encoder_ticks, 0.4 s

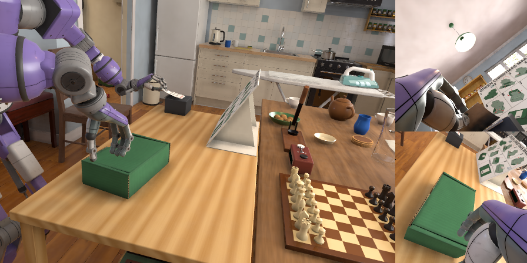R joints 94 49 -74 89 96 -64 -41, 527 -167 912, -3 -9 -100, 27 96 -9, 47, tips 15 15 125, 21 78 125, 4 78 125, -12 78 122. L joints -16 64 0 65 62 67 18, 355 624 888, 92 15 -37, -37 -6 -93, 0, tips 15 -43 123, 21 -54 124, 4 -54 125, -12 -50 121. Torso joints 437. Base. Camera 879 -705 1230, -22 91 -36, 96 27 11
3113,2607,1209,3065,3142,1315,1585,47,15,15,125,21,78,125,4,78,125,-12,78,122,1866,2773,2042,2787,2751,2813,2251,0,15,-43,123,21,-54,124,4,-54,125,-12,-50,121,437,0,0,2048

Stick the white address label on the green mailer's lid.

3114,2606,1209,3065,3141,1314,1585,47,15,16,124,21,78,126,4,78,125,-12,78,122,1602,2794,2291,2937,2798,2775,2222,0,16,-51,120,20,-48,122,4,-51,123,-12,-49,120,437,0,0,2048
